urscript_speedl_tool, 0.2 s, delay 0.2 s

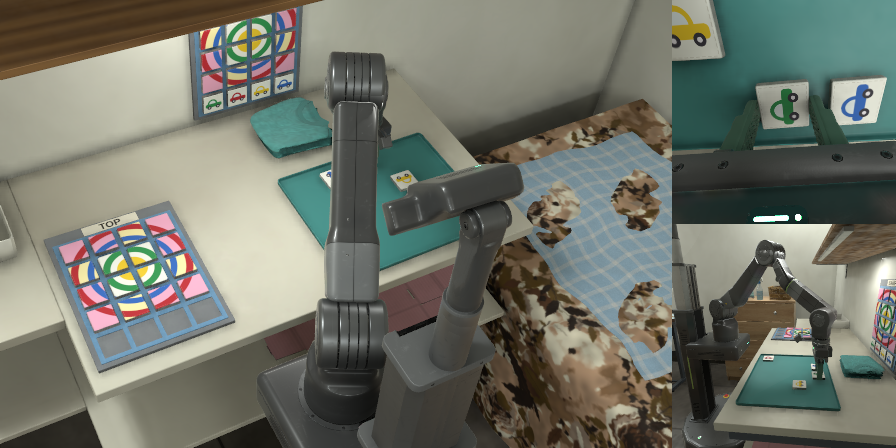R 159 1452 1519, 0 100 0, -86 0 -51, 50. Base. Camera 1473, 5 74 68, 100 -7 0

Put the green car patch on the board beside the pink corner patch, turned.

speedl(in_tool([0.011, 0.041, -0.102, 0.00, 0.00, 0.00]), a=5)
rq_move(147)
set_base([0.000, 0.000, 0.00])
